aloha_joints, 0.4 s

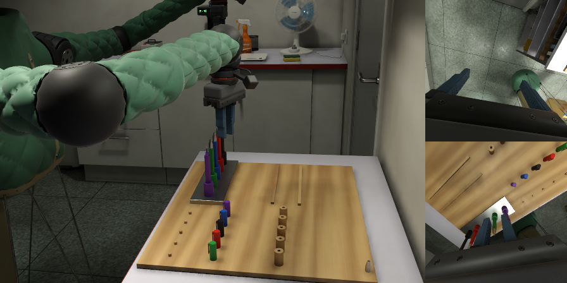R joints 97 33 -90 114 -83 91 105, 665 -19 192, -1 0 -100, -41 -91 0, 23. L joints -13 85 40 108 94 -117 17, 538 691 320, 0 0 -100, 0 -100 0, 110. Torso joints 603. Base. Camera 842 -1095 555, -18 92 -34, 98 18 -4
[-0.230, 1.490, 0.699, 1.893, 1.641, -2.034, 0.301, 1.00, 1.699, 0.583, -1.578, 1.985, -1.446, 1.581, 1.829, 0.21, 0.603, 0.000, 0.000, 0.000]

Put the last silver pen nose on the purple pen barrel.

[-0.230, 1.487, 0.700, 1.892, 1.639, -2.036, 0.299, 1.00, 1.663, 0.646, -1.570, 1.881, -1.487, 1.596, 0.912, 0.21, 0.603, 0.000, 0.000, 0.000]
